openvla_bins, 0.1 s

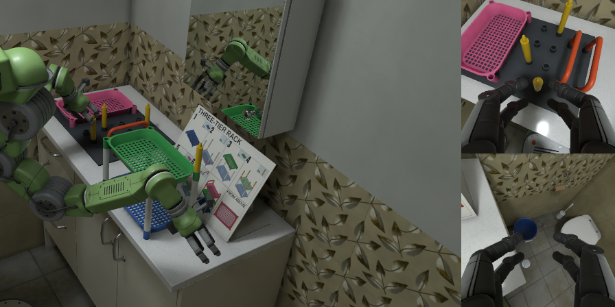R -62 266 1427, 49 77 41, 26 32 -91, 49, tips 19 -32 146, 18 33 147, -18 32 147, -18 -33 147. L -533 -138 1932, 18 45 87, 85 39 -37, 33, tips 19 24 146, 18 -24 147, -18 -24 146, -18 24 147. Base. Camera 1142, 14 -83 -54

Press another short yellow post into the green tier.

128 128 128 128 128 128 99 128 128 128 128 128 128 128 128 128 128 128 128 128 135 134 128 128 128 52 128 132 130 128 121 130 128 121 130 128 135 130 128 128 128
